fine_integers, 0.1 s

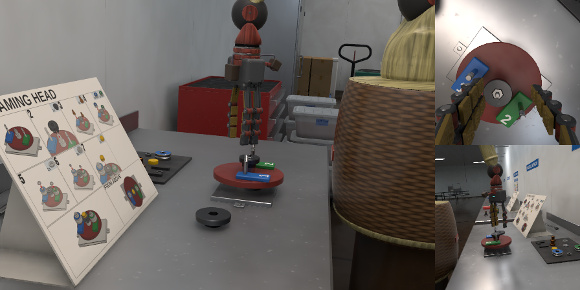R 422 61 144, 1 0 -100, 65 -76 1, 64. Camera 264 1150 373, 19 -95 -23, -98 -20 5
42183,6120,14381,29404,10896,140,6419

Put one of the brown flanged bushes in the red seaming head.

47466,6213,13898,29241,11421,-12,3620
